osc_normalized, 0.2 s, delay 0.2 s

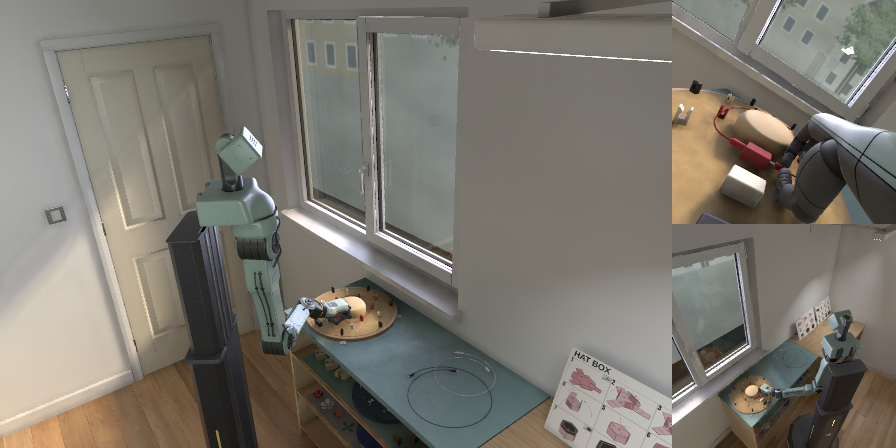R 294 513 29, 28 29 -92, 78 49 39, 0, tips 22 44 128, 25 66 131, 8 54 76, -13 51 68. Base. Camera 435 -1442 1381, -7 91 -41, 100 5 -6

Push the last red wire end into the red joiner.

[-0.009, 0.008, 0.003, 0.000, 0.000, 0.000, 1.00, 0.006, 0.026, -0.022, 0.010, -0.028, -0.025, 0.000, 0.000, 0.000, 0.000, 0.000, 0.000, 0.000, 0.000, 0.000]
